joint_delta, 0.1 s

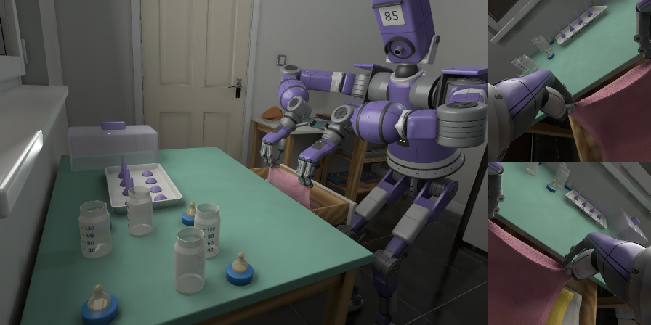R joints 128 50 -116 120 -137 62 -94, 521 -158 827, -1 0 -100, 100 1 -1, 0, tips 18 47 122, 26 57 126, 4 54 124, -13 51 121. L joints 111 31 -96 113 40 -81 89, 521 35 827, 0 0 -100, -100 0 0, 0, tips 16 -43 122, 20 -59 125, 4 -58 125, -12 -53 122. Torso joints 354. Base. Camera 1110 678 1142, -46 -83 -30, -88 47 7

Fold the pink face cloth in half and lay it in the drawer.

R494499499498486497506500t501522488i494481492m501494497r500500500 L497498498495494503500500t502478489i500517493m500508496 B500500500
